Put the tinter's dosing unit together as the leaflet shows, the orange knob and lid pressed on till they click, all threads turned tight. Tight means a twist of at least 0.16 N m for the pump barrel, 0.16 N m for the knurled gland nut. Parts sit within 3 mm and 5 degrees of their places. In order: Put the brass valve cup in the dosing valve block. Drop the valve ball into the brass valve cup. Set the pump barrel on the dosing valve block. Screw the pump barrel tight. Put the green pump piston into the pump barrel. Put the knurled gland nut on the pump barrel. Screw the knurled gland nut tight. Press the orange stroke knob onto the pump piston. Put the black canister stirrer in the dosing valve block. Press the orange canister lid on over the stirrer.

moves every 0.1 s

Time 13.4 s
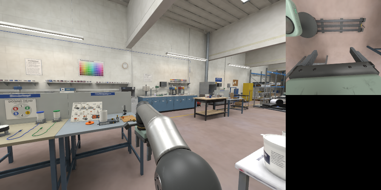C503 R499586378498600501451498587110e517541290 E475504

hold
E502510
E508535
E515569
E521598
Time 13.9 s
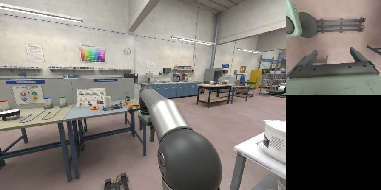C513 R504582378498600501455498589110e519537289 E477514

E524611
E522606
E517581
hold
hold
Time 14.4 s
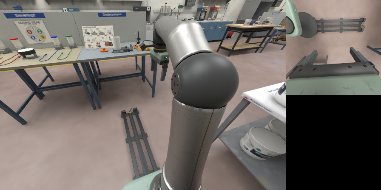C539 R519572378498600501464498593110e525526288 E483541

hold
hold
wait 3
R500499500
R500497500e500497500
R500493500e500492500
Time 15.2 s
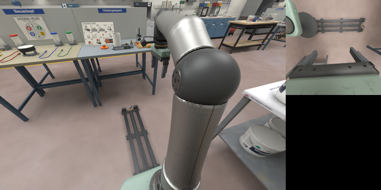C540 R519571378498600501464498593110e525526288 E483541

R500488500e500487500
R500484500e500484500
R500481500e500481500
R500478500e500480500
R500475500e500480501
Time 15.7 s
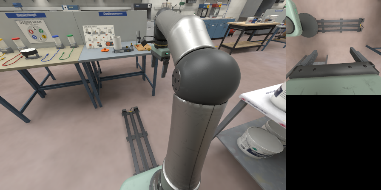C540 R519570378498600501464498593110e525527288 E483541

R500476500e500480501
R500479500e500480500
R500480500e500480500
R500480500e500480500
R500481500e500480500
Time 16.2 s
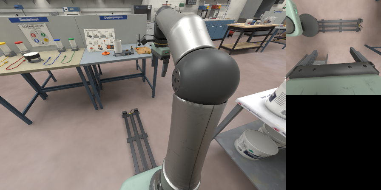C540 R519570378498600501464498593110e525527288 E483541

R500481500e500480500
R500480500e500480500
R500479500e500480500
R500480500e500480500
R500481500e500480500
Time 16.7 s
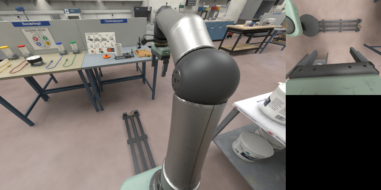C540 R519570378498600501464498593110e525526288 E483541

R500482500e500480500
R500480500e500480500
R500479500e500480500
R500479500e500480500
R500481500e500480500
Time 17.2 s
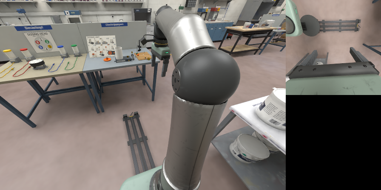C540 R519570378498600501464498593110e525527288 E483541

R500481500e500480500
R500480500e500480500
R500480500e500480500
R500481500e500480500
R500480500e500480500
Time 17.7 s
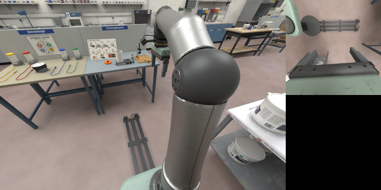C540 R519570378498600501464498593110e525527288 E483541

R500480500e500480500
R500481500e500480500
R500481500e500480500
R500481500e500480500
R500483500e500480500
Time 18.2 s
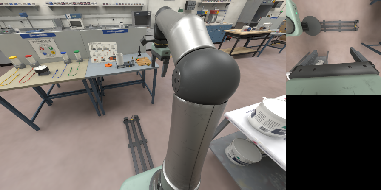C540 R519570378498600501464498593110e525527288 E483541

R500487500e500481499
R500492500e500488499
R500497500e500496500
hold
R500499500
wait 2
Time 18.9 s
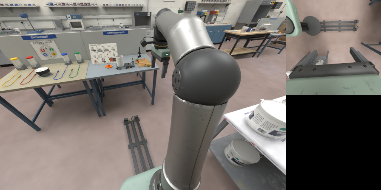C540 R519572378498600501464498593110e525526288 E483541

hold
B502500500
B506500500
B511500500
B517500500
B522500500
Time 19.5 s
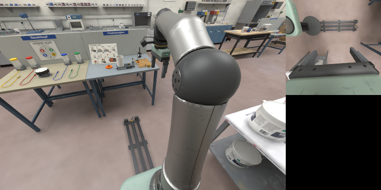C540 R519571378498600501464498593110e525526288 E483541

B527500500
B531500500
B536500500
B541500500
B545500500
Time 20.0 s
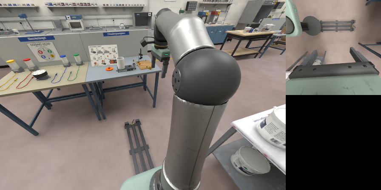C540 R519571378498600501464498593110e524526290 E483541

B548500500
B552500501
B556500501
B560500500
B562500500
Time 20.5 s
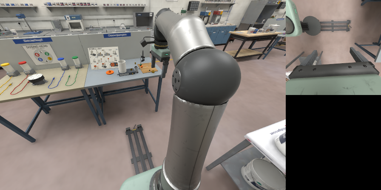C540 R519571378498600501464498593110e525526288 E483541

B565500500
B567500500
B569499500
B571499500
B572500501
